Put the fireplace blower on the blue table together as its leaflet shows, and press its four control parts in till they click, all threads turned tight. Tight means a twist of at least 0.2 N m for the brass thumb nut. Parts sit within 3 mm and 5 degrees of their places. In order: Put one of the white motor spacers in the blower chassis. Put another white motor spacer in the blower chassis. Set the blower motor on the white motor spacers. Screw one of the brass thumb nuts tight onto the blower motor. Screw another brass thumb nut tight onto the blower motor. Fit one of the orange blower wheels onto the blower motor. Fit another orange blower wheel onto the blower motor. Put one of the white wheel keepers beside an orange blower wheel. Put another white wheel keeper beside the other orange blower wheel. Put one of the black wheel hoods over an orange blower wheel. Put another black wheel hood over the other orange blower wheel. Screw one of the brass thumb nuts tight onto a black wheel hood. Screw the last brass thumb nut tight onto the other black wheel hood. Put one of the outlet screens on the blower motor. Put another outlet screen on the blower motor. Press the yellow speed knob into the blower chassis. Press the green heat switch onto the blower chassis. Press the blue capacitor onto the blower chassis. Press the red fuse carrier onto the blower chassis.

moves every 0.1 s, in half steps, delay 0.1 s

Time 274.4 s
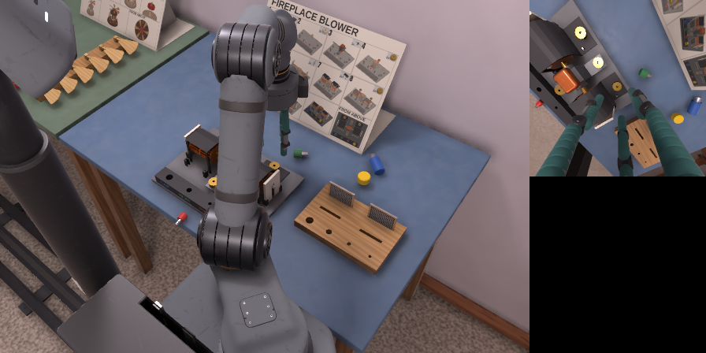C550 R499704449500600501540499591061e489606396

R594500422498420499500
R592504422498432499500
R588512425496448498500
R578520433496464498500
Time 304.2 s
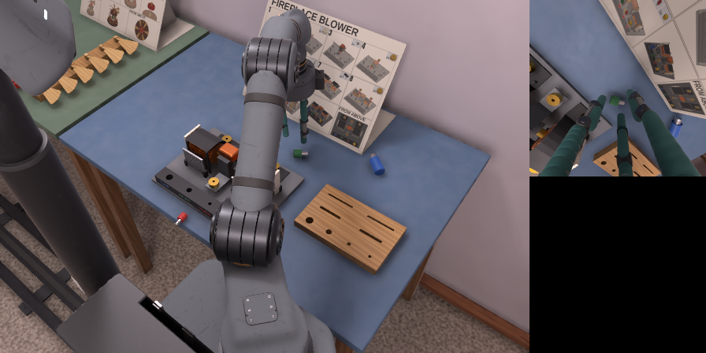C550 R511718473507600498555497584047e496628420

hold
hold
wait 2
R492510492502502501500
R487520486502504501500
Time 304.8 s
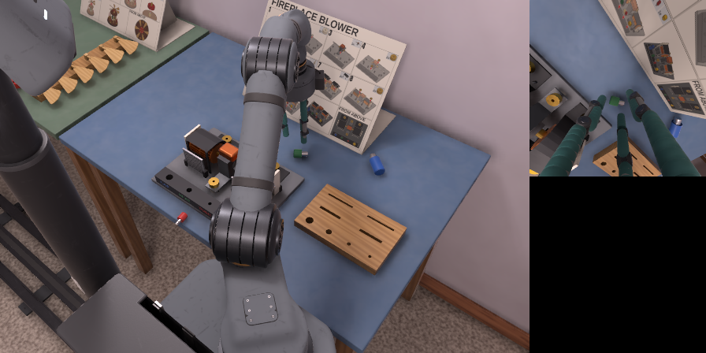C550 R511718473507600499555497584047e496627420

R483528484500504500500
R485532485500504500500
R488536486
R494534489500502500500
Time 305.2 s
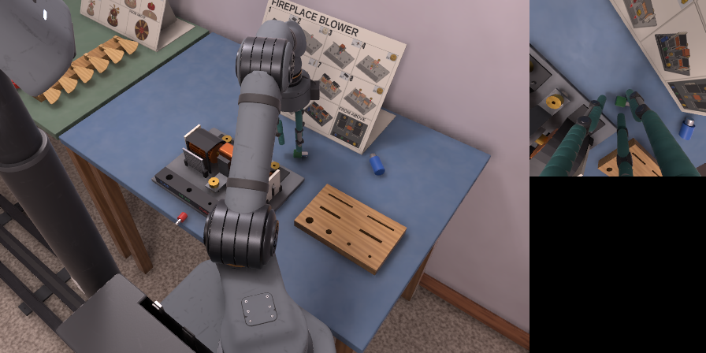C550 R507724470507600500557496582047e493626419

R497534492
R499530497500502500470
R500518500
R500506500
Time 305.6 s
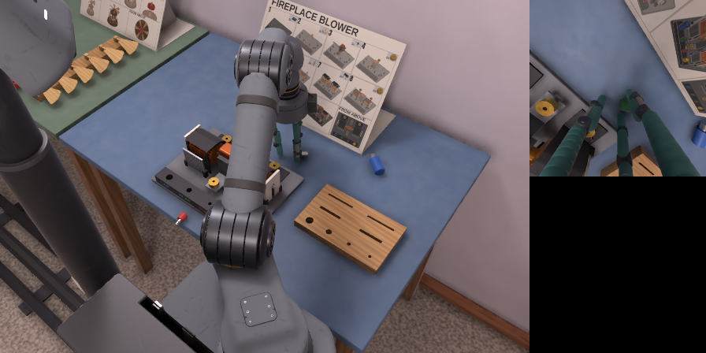C550 R506732469507600500558496581047e493629420

hold
R500500500
hold
hold
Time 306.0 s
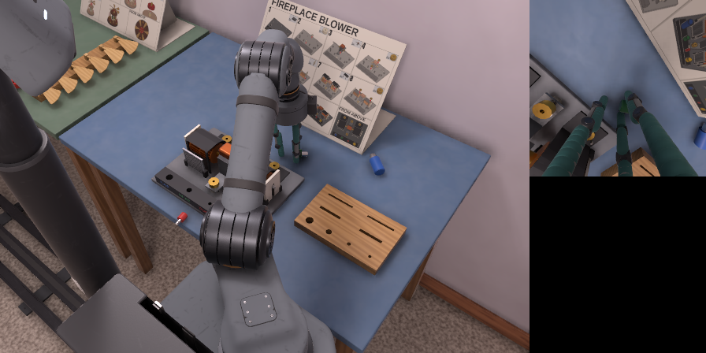C550 R506732469507600500558496581039e493629420

hold
hold
R498474499500498500500
R493446495501492498500
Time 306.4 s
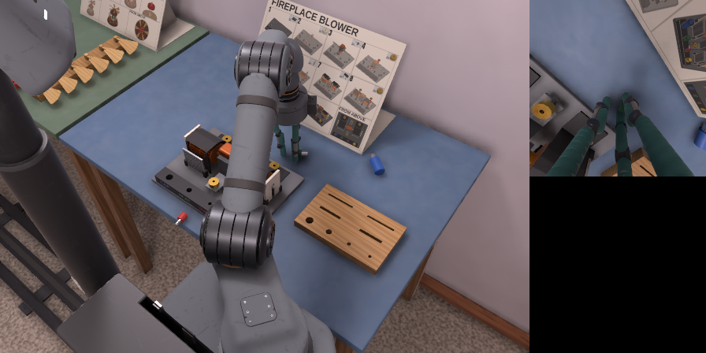C550 R506732469507600500558496581028e493629420

R470424483500474489500
R449414472500450480500e428440444
R440422468497432471500
R441436466493424465500
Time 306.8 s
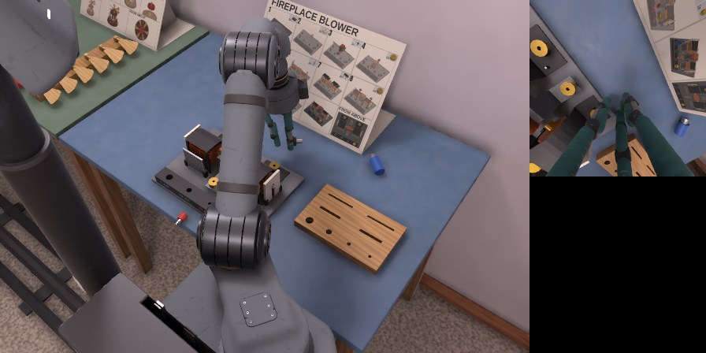C550 R502720466512599503545492589028e484618411

R447448471488422462500
R454456476484422461500
R456464477480424459500
R456468477477426458500
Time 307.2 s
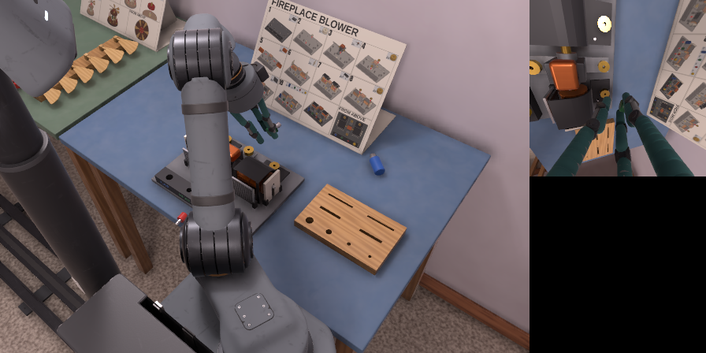C550 R489705459536593512480495598028e468610399

R459472478473428456500
R461476479469430454500
R461482479464434452500
R461486479462438451500
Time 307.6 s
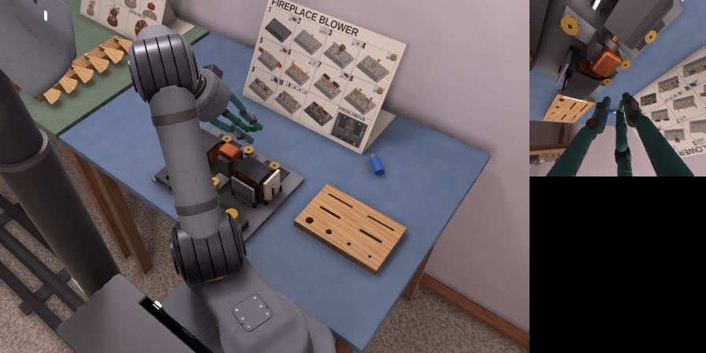C550 R480699454555580521435527571028e455608393

R461490479458442450500
R462494477455446448500
R459500478453450447500
R459504478451454447500
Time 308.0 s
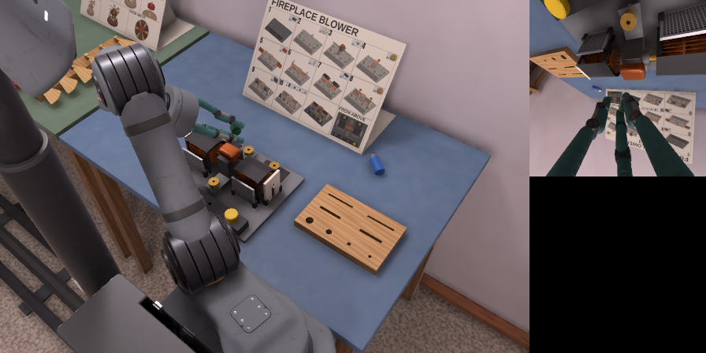C550 R472696449572563528431569523028e442612391

R458506476447458445500
R456510475445460444500
R454514474444466444500
R453520472442470443500
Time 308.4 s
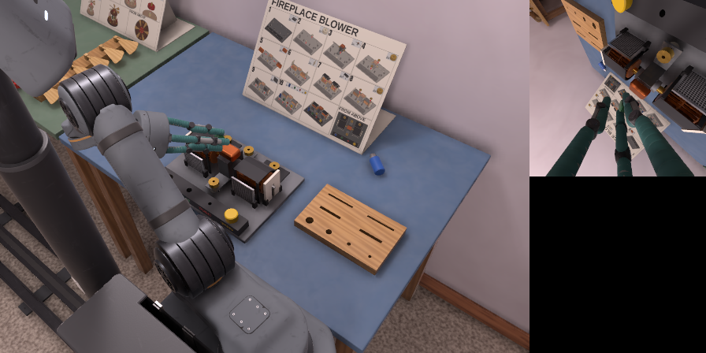C550 R462698444584542533466590472028e426623392

R445526470440476442500
R439532465440480442500
R433548463446486447500
R437558465455490457500
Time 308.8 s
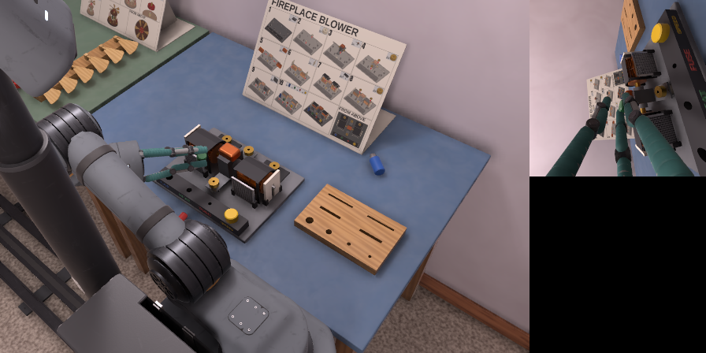C550 R450703438592519536512571431028e409642390

R460558477472494475500
R485548489489498491500
R498526499
R501508503
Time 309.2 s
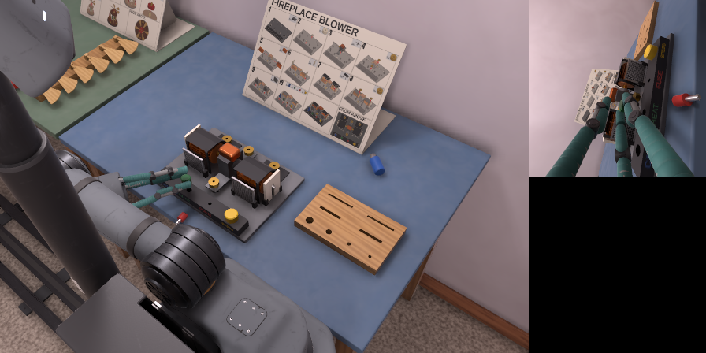C550 R441715432593506537529550419028e401663386

hold
hold
R500500500
hold
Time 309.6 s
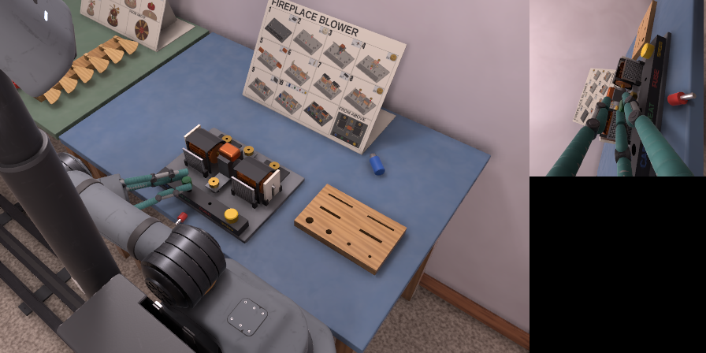C550 R441716432593507537529550418028e401664386

hold
R499500502
R498500504499500502500
R498502504
R499508502
R500510500
